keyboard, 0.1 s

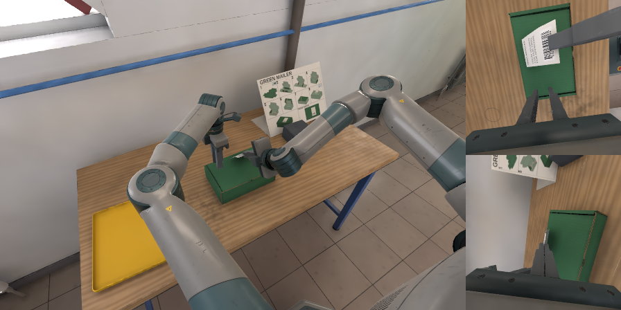R 37 599 619, -38 57 73, 27 82 -51, 0. L -79 628 604, 0 100 0, 47 0 -88, 27. Base. Camera 762, -2 70 72, 100 3 0

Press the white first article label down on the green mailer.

R> d1 f4 s1 x1 L> d4 f1 w3
